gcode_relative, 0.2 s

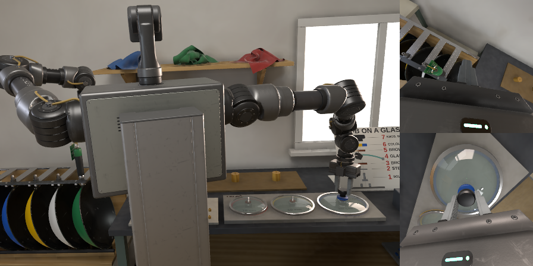R 241 -769 881, 0 0 -100, -87 -49 0, 38. L 632 201 1168, 70 1 -71, 1 -100 0, 0. Base. Camera -861 87 1497, 94 -22 -26, -24 -97 -5

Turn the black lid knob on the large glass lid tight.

T1 G91 G1 X-0.1 Y1.0 Z-0.1 A-0.1 B-0.2 C-22.8 S28.3
T2 G91 G1 X0.0 Y0.0 Z0.0 A0.0 B0.0 C0.0 S0.4
